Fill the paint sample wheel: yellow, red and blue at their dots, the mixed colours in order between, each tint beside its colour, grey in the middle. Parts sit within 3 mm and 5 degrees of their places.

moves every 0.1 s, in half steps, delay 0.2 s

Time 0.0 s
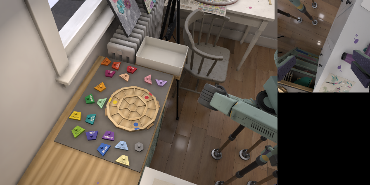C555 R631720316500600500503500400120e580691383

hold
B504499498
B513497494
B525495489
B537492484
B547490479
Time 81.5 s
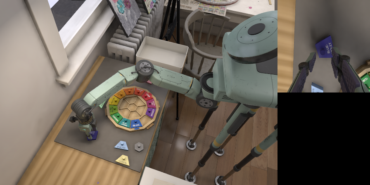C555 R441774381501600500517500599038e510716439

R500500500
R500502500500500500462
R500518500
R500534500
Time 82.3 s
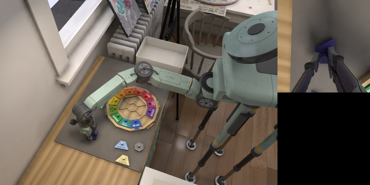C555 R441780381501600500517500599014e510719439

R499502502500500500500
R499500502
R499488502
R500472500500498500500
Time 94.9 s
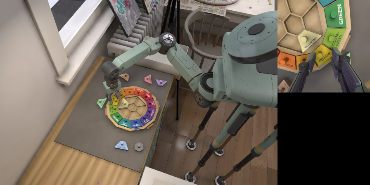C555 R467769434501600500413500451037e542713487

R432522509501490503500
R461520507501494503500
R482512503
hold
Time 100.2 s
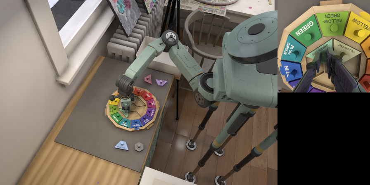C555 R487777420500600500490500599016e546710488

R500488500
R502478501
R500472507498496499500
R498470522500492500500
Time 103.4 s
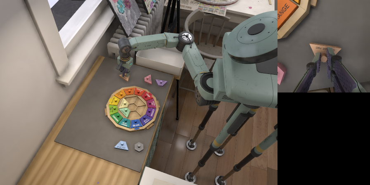C555 R485779488500600500415500553012e574725505

R505452468500542500500
R509466450500564500500
R512480437501582498500
R515490428498596499500
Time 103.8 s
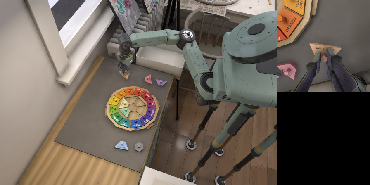C555 R486768483500600500430500571012e573717504

R514498425498600499500
R513500426500598500500
R514500425499598502500e492468486
R516500426499598502500e485494494
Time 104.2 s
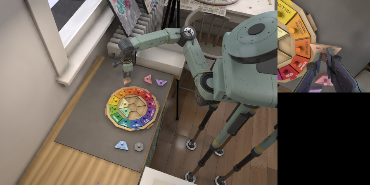C555 R488766470500600501484499599012e572712502

R516498426501600503500e482492492
R513500426502600504500e475490487
R513502431505590503500e467504490
R511506442505578503500e463516492
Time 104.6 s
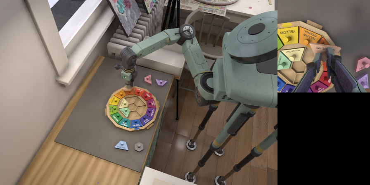C555 R492766454499600501554499584012e569707499

R508518463505554503500e470510492
R505530475505536503500e478500490
R503530488503518502500e488498493
R500522496503506502500e492504498
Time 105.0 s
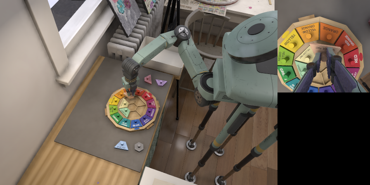C555 R494769441498600507592499539012e561708497

R500510500502502501500
hold
hold
R501506498
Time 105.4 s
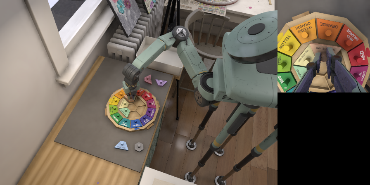C555 R494773440498600509594499534012e560709496

R501512498500502500500
R500510496
R501506494498502499500
R500510500489500498500
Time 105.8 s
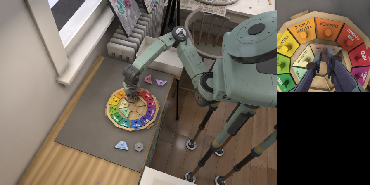C555 R494774439498600509595499533012e560709496

R499514506481500496500
R499510506486500496500
R499504502496500500500
hold
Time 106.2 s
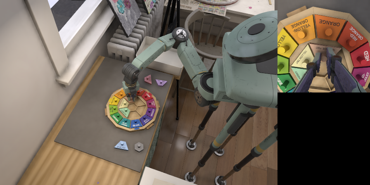C555 R494776440500600501595500532012e562713498

hold
R500498500500500500525
hold
R500498500
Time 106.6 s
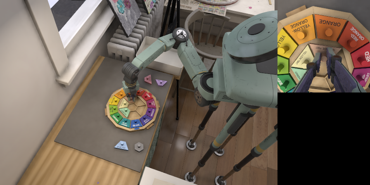C555 R494777440500600500595500533012e562714499

R500496500
R500488500
R502478501
R505472508
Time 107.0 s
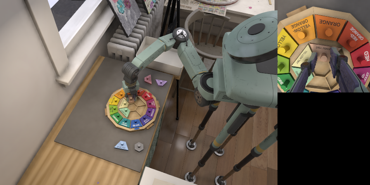C555 R494775440500600500595500533038e562713499

R509472517
R523480539500498500500
R540490563500496500500
R551498583500494500500
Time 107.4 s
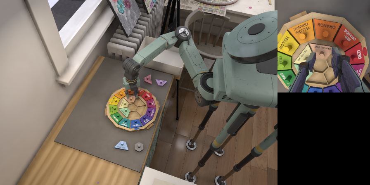C555 R496770442500600500594500533037e565711499

R559500597501494498500
R564500605501494498500e607528524
R563502602500494500500e605530515
R556512591500494500500e591526507
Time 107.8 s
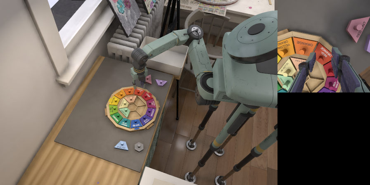C555 R507769461500600500593500537037e583713505

R547520574501496498500e572524503
R533522554501496498500
R520520533
R509512517
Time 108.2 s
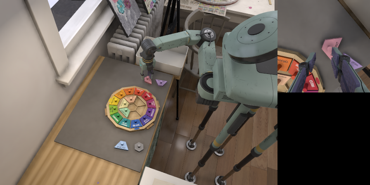C555 R520773480500600500591501541037e606721507

hold
hold
hold
R499520497500500500462
R499536497
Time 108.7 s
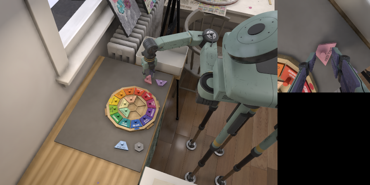C555 R521774482500600500591500541037e608722507

R498528499
R500512500
hold
hold
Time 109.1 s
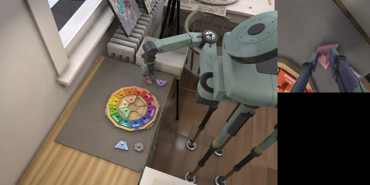C555 R521779482500600500591500541023e608724507

hold
R500498500
R500488500
R498472499
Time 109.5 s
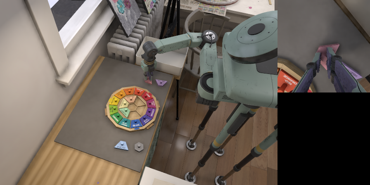C555 R521780482500600500591500541013e608724507

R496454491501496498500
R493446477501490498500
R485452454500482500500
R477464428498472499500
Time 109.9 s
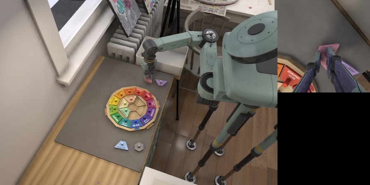C555 R520774481500600500591500542012e607721507

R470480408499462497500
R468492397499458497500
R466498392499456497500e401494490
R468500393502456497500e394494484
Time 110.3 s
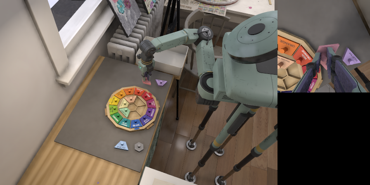C555 R516766467501600501581499559014e596716506

R469502403503462495500
R474506418503466495500
R482518440501476494500
R491530464503486495500
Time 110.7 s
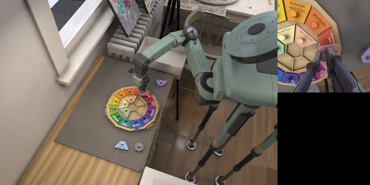C555 R508766443505600504556494583013e569713501

R496530484502492497500
R497522494
R499512497
hold
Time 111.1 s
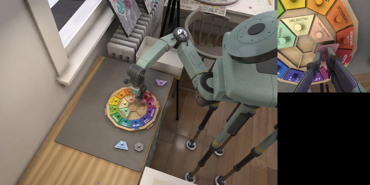C555 R506772436508600506546491588012e562714499

hold
hold
R498506499500502500500
R497512498500504500500
R495510497
